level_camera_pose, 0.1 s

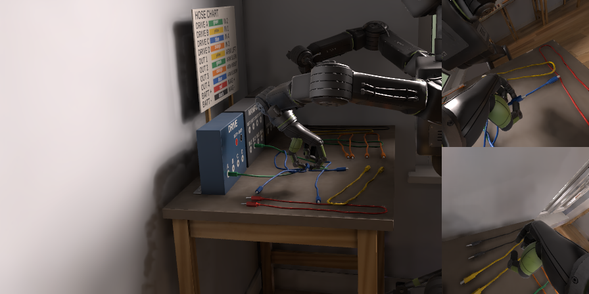R 344 379 2008, -9 97 22, 91 -1 41, 9, tips 17 30 106, 18 64 108, 6 44 74, -10 41 66, -22 39 60. L 208 456 1397, -5 98 -17, -99 -2 17, 1, tips 18 -35 106, 19 -56 108, 6 -45 63, -10 -42 56, -22 -42 50. Base. Camera 504, -2 26 97, 100 7 0
R586595752491597522591499541009t500500500i500500500m500500500r500500500l500500500 L552614599495598483401498517001t500500500i500500500m500500500r500500500l500500500 B500500500

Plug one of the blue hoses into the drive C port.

Rt500499501 L548612600491598485408498540000t502487493i503514491m500501500
